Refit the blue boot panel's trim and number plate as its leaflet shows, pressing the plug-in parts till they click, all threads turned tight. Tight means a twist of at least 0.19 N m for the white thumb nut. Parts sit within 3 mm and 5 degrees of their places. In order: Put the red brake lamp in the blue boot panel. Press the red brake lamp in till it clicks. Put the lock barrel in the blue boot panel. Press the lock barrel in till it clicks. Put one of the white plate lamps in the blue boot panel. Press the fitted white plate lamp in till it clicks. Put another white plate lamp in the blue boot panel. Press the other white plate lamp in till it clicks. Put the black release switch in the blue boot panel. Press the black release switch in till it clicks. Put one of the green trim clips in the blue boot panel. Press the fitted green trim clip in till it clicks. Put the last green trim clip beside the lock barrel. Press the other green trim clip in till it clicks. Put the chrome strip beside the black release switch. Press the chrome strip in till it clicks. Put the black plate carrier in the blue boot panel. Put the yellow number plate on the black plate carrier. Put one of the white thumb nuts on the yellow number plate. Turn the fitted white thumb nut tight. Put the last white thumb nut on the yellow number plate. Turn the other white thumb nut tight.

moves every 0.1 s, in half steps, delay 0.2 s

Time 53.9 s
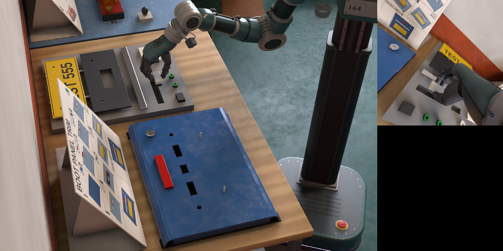C543 R482793612498600500404498472020t515527625i524562625m506562625r490543556l478542551e574778655

R532498387
R534500389
R535500387e485506442
R535498387e475500452
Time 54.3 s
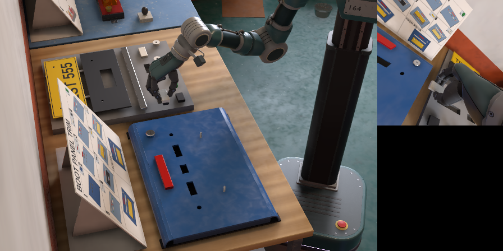C543 R488792590499600499404499472020t515527625i524562625m506562625r490543556l478542551e573781642

R534498389e475498445
R534500389500498500500
R534498389
R534498389t500511497r500501500
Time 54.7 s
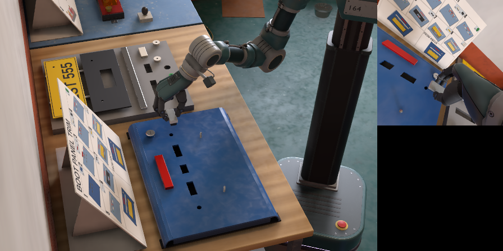C543 R495793564499600499404499471020t515527625i524562625m506562625r490543556l478542551e569782627

R534498389e488490427
R536498388e477484436
R534496391e479480433
R534498391e493480424
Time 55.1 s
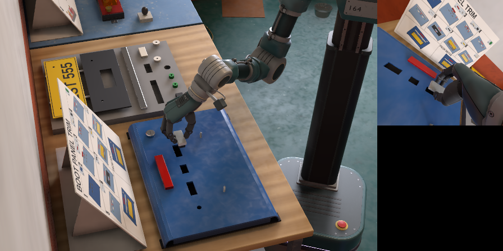C543 R501793541499600500404499471020t514527624i524562625m506562625r490543556l478542551e567780613

R534498391e488476427
R533502400e481474437
R524514426e488480455
R518530451e503490472
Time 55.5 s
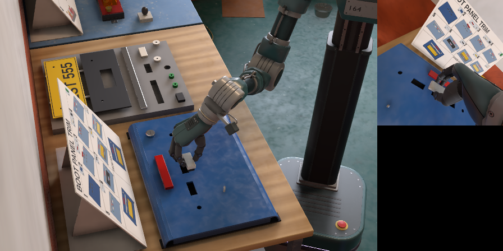C543 R507793522499600500404499471020t514527624i524562625m506562625r490543556l478542551e565777601

R512534477
R506528492
R502516501
hold
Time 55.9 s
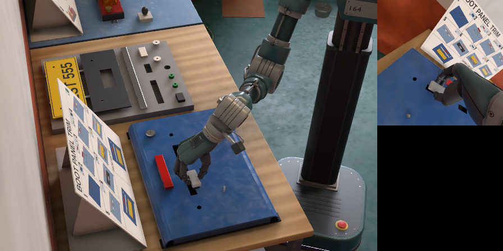C543 R509799513499600499404499471020t514527624i524562625m506562625r490543556l478542551e565774595

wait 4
R502498504
hold
R502498504502500501500
hold
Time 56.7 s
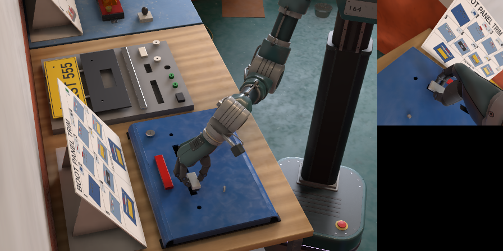C543 R509800513499600499404499471020t514527624i524562625m506562625r490543556l478542551e565774595

hold
hold
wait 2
R500502500494500501500
R496508499490500500500
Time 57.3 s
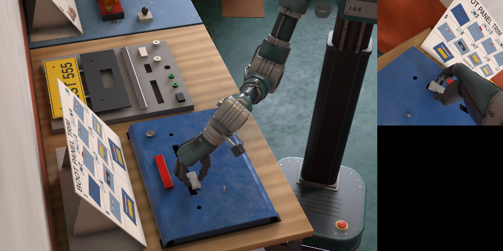C543 R509800513499600500404499471020t514527624i524562625m506562625r490543556l478542551e565774595

R497512500491500499500
R499510502
R502504501497500500500
R502500501
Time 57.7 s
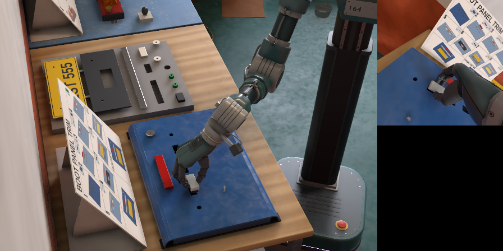C543 R508802513499600495404498471020t514527624i524562625m506562625r490543556l478542551e565775597

hold
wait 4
R502498504500502500500
R502500504500506500500
R502500504
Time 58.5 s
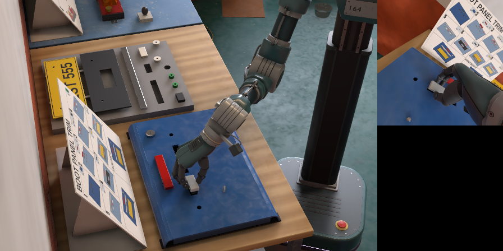C543 R508802513499600494404497471020t514527624i524562625m506562625r490543556l478542551e565775597

hold
R502500501
R502502501
R502504501
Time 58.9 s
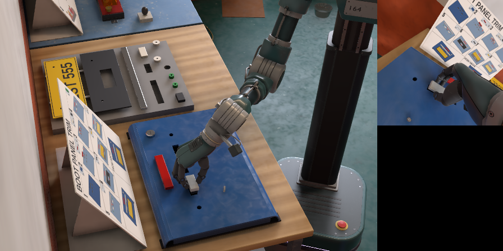C543 R508803513499600494404497474020t514527624i524562625m506562625r490543556l478542551e566776597

R502504501
R503504502e492498504
R503504502e487498508
Re488498506
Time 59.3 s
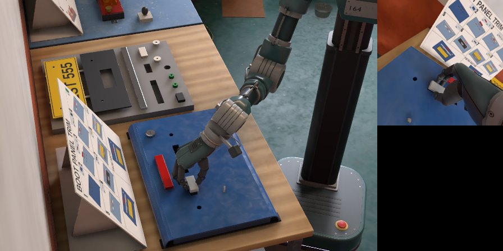C543 R508804513499600494404497474020t514527624i524562625m506562625r490543556l478542551e566776598

hold
hold
Rt502511498m500494498
R502498501
hold
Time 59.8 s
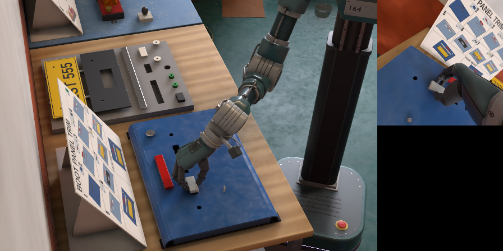C543 R508804513499600494404497474020t514527624i524562625m506562625r490543556l478542551e564775598

hold
R502502501
R502504501
R503506502
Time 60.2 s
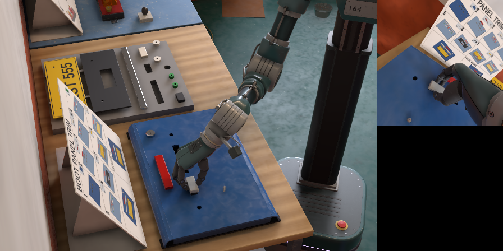C543 R508804513499600494404497474020t515527625i524562625m506562625r490543556l478542551e564775598

R503504502
hold
hold
R502500501
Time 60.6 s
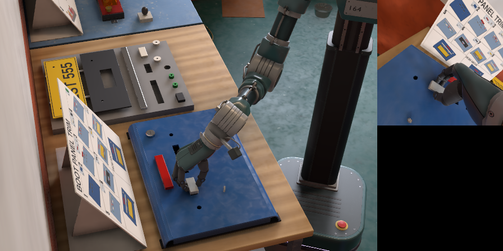C543 R508805513499600494404497473020t515527625i524562625m506562625r490543556l478542551e564776599

hold
hold
Rt500506499i500497499m500497499
Rt500501500i500500501m500499500
Rt500499500i500501500m500501500
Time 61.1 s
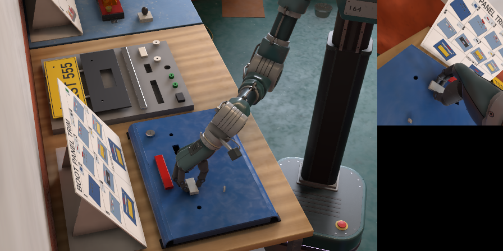C543 R508806513499600494404497473020t515527625i524562625m506562625r490543556l478542551e564776599

Rt500499500i500502500m500502500
Rt500498500i500502500m500502500
Rt500497500i500503500m500503500
Rt500496500i500506500m500507500r500498503l500499503
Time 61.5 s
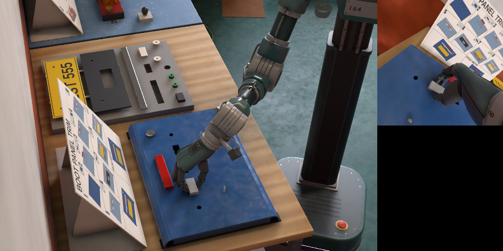C543 R508806513499600494404497474023t515525625i524563626m506563626r490543556l478542551e564776599

Rt500498500r500499503
Rt500500499r500498506l501498506
Rl500499504
Rl500500503
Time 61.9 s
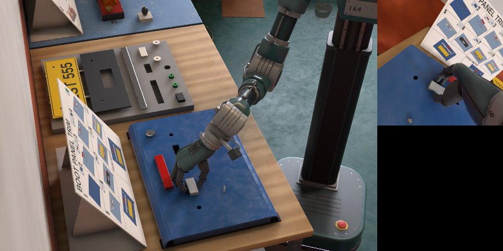C543 R508806513499600494404497474033t514522625i524569626m506570626r490542559l478541553e564776599

Rr500500502l500500502
R504492501r500500502
R504480501r500500502
R512474504r500500502l501500501
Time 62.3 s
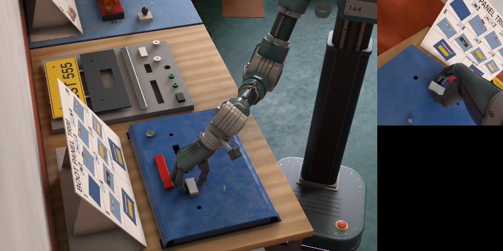C543 R508806513499600494404497474033t515523624i524570626m506571626r490541563l478540558e564776599

R523480509
R531494512
R529504511e503506517
R521510508e497504515
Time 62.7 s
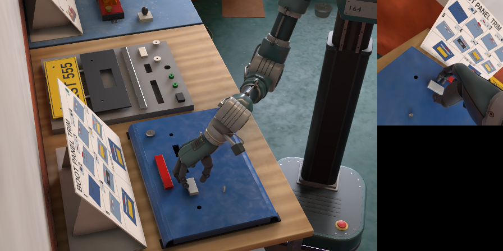C543 R511802514499600494404497474033t515523624i524570626m506571626r490541565l479539559e565776599

R511514505e496502509
R506516502e499502504
R504520501
R504524501
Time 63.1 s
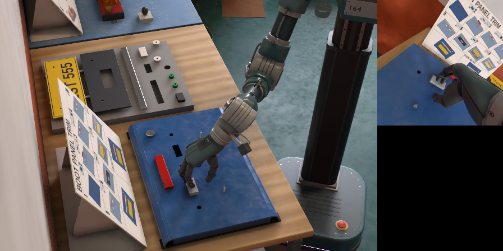C543 R514804515498600494404496474033t515523624i524570626m506571625r490541566l479540559e566777602

R506530502
R506532502i500502500
hold
R508520503m501502502
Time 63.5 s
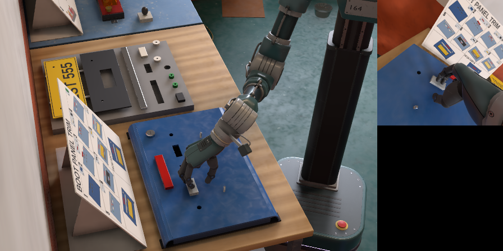C543 R513804515496600493404494474031t515523624i524568625m506569624r490541566l479540559e565777602

R508502503i500503501
R508482503i500503501m501502503
R506460502m501502503
R503448502i500499500m500501501
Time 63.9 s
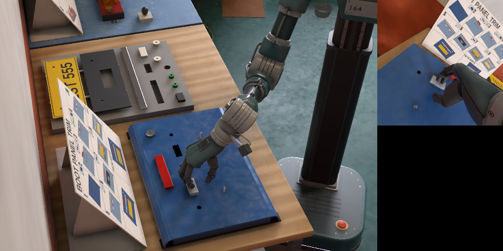C543 R514804515497600494404496474033t515523624i524571625m507570625r490541566l479540559e565777602

R503454502m499499499
R502472501
hold
hold
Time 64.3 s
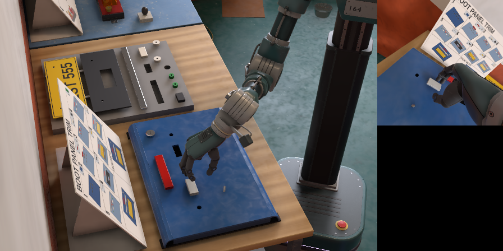C543 R514795515499600494404497473033t515523624i524570626m506571626r490541566l479540559e565776599

hold
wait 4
R501486506t500497501i500503500m500503500
R498472516
R491466536t500498500
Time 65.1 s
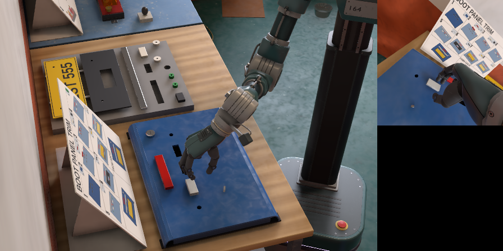C543 R514795515499600494404497474033t515523624i524570626m506570626r490541566l479540559e564776599

R483474557
R475484578
R472494593
R469498604e484510587
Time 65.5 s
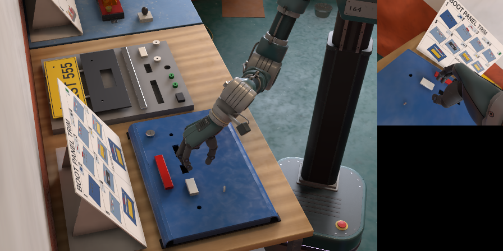C543 R512790521499600494404497474038t514520624i524573626m506573626r490541566l479540559e563776603

R469498608
R467498607
R470500607
R467500607502500501500
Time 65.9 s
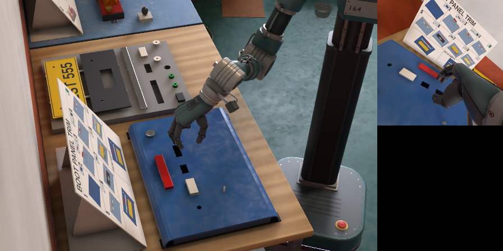C543 R506789541499600494404497473038t514520624i524573626m506573626r490541566l479540559e561779619

R469500608
R469500608503500500500
R467498607503500500500
R467498607
